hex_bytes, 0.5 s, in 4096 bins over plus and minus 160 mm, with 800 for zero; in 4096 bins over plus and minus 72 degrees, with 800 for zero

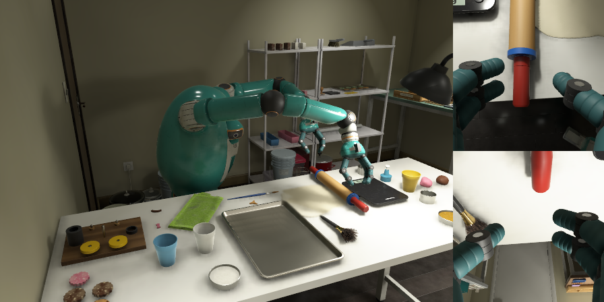R 467 528 1145, 11 87 -49, 97 1 24, 44, tips 0 -31 145, 12 30 146, -12 30 147. L 387 523 1490, 13 82 -56, -98 0 -22, 44, tips 0 31 146, 12 -30 146, -12 -30 147. Base. Camera 652, -1 33 94, 100 3 0

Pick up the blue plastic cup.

800800800800800800A79800800800800800800800800800800800800800800800A608008008008008008008008008006EDB5672D
